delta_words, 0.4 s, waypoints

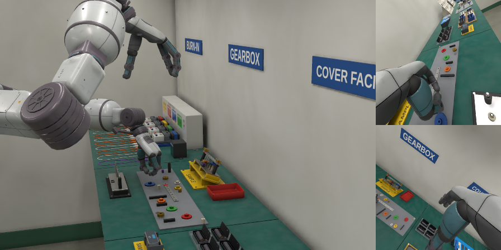R -116 151 1408, 0 100 0, 94 0 34, 119, tips 21 -14 152, 30 130 154, 6 130 155. L -171 617 1837, -1 100 2, -74 -2 67, 0, tips 24 -44 134, 28 -69 136, 8 -55 83. Base. Camera 691, -1 22 98, 100 2 0

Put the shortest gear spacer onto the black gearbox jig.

R right 0 tipaway 0 L left 134 up 19 away 87 ccw 16 open 1t501496498i500503499m500500500 B500500500
